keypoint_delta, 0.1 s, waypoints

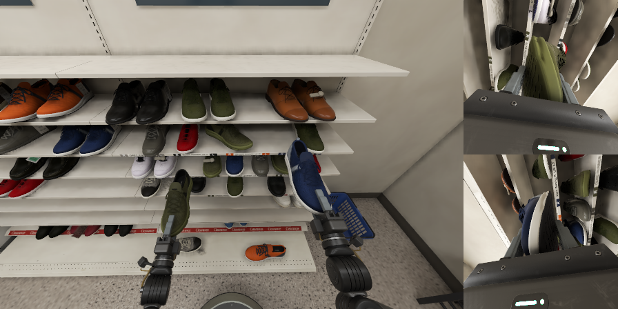R 290 470 299, -3 -10 99, 0 99 10, 55. L -236 624 284, -2 -5 100, 0 -100 -5, 57. Base. Head 0 42. Camera 1530, 0 67 74, 100 0 0

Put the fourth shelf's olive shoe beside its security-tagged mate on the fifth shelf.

R500502559500508500500488499 L500501560498511501498491500 E504499
